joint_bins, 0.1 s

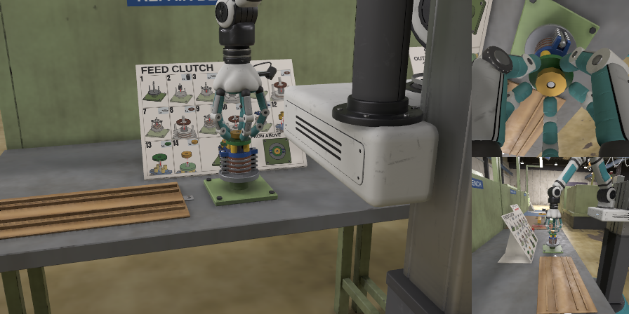R joints -25 29 113 0 38 -127, 498 208 143, 0 0 -100, -89 46 0, 46, tips 0 -31 147, 29 -9 147, 18 25 147, -19 25 146, -29 -10 147. Torso joints 755. Base. Camera -495 430 406, 93 -20 -30, -22 -98 -1

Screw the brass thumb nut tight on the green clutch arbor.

128 128 128 128 128 128 67 128 131 128 126 129 128 126 126 128 130 126 128 130 129 128 128 128 128 128
